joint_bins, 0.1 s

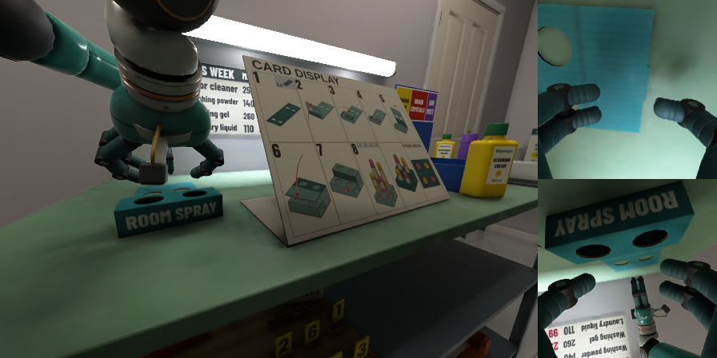R joints 144 16 -101 110 -136 52 -154, 401 255 89, 52 58 -63, -67 73 13, 59, tips 0 -39 137, 12 38 138, -12 38 138. L joints 110 68 -96 37 -65 88 40, 613 492 39, -5 -6 -100, 65 76 -8, 46, tips 0 32 130, 12 -31 131, -12 -31 131. Torso joints 394. Base. Head 17 11. Camera 186 28 134, 94 29 -20, 30 -96 0

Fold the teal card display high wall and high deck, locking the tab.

125 127 127 129 122 130 131 119 128 128 128 128 128 128 128 128 128 123 126 129 125 129 124 126 92 128 128 128 128 128 128 128 128 128 128 128 128 128 128 128
